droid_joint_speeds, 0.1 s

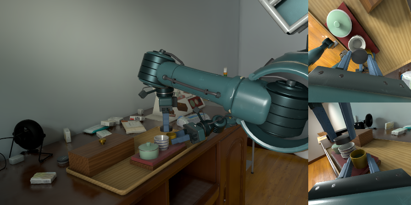R joints 42 52 -70 107 -73 0 -49, 509 -78 48, 60 78 -18, 79 -61 0, 41. L joints 103 2 -106 68 -71 82 99, 506 -33 116, -1 1 -100, 60 -80 -1, 47. Torso joints 323. Base. Camera -59 784 438, 59 -78 -22, -80 -59 -4

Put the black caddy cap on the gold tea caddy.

[0.00, 0.00, 0.00, 0.00, 0.00, 0.00, 0.00, 0.72, -0.08, -0.40, 0.00, -0.24, 0.01, -0.03, 0.31, 0.67, 0.000, 0.000, 0.000, 0.00]
